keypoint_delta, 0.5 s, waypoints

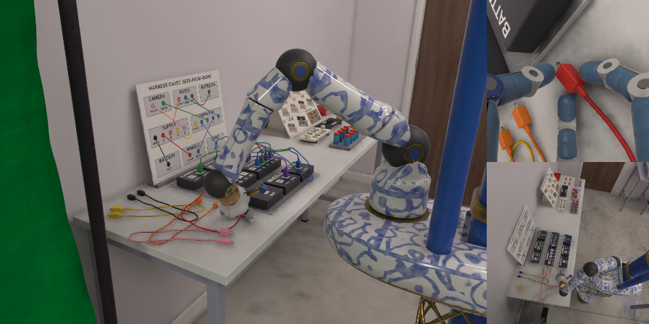R -1 555 1084, 23 67 71, -22 75 -63, 27, tips 0 -21 146, 19 9 147, -19 10 146. Base. Camera 1375, 0 34 94, 100 0 0

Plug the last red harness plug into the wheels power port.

R501503501494513490501490509t500508500i492497500m507496500 B500500500
